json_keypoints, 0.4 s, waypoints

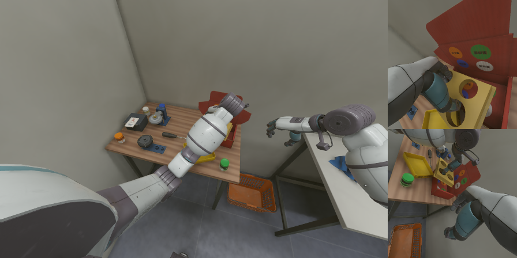R 661 -200 206, 22 -12 -97, 47 88 0, 56, tips 22 20 153, 30 96 155, 6 97 154. L 715 126 136, 0 0 -100, -65 -76 0, 59, tips 22 -17 153, 29 -97 154, 6 -96 154. Base. Head 22 46. Camera 138 30 681, 65 26 -72, 37 -93 0
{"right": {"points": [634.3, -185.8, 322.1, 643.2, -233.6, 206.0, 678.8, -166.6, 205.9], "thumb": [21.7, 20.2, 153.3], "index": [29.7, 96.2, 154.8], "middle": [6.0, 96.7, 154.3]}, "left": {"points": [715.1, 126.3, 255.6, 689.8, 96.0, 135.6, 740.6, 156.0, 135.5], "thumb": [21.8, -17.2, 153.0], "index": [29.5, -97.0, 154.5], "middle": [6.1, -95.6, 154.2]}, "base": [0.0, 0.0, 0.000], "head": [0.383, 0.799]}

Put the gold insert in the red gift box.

{"right": {"points": [635.3, -184.4, 322.1, 643.3, -232.6, 206.1, 679.6, -165.6, 205.8], "thumb": [21.8, 20.1, 153.3], "index": [29.7, 97.1, 154.9], "middle": [6.0, 96.8, 154.3]}, "left": {"points": [739.1, 99.6, 243.2, 720.8, 73.4, 123.2, 756.2, 126.4, 123.2], "thumb": [23.3, -29.3, 152.0], "index": [29.6, -88.6, 153.7], "middle": [6.0, -91.6, 153.4]}, "base": [0.0, -0.2, 0.000], "head": [0.376, 0.796]}
